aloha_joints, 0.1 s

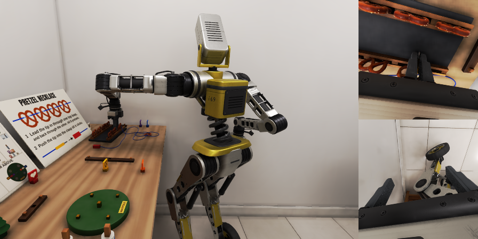R joints -57 0 19 135 15 -80 94, 80 -302 661, 0 -2 -100, -96 30 0, 110. L joints 90 59 -109 85 92 -71 -103, 472 368 807, 0 0 -100, 78 -63 0, 6. Torso joints 363. Base. Camera -709 678 1208, 80 -53 -27, -54 -84 4
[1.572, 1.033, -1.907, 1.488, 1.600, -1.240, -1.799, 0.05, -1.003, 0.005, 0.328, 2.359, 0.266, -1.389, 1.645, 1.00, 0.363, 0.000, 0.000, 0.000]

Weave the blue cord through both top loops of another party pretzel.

[1.571, 1.033, -1.907, 1.489, 1.599, -1.239, -1.799, 0.00, -1.003, 0.005, 0.328, 2.359, 0.267, -1.390, 1.645, 1.00, 0.362, 0.000, 0.000, 0.000]
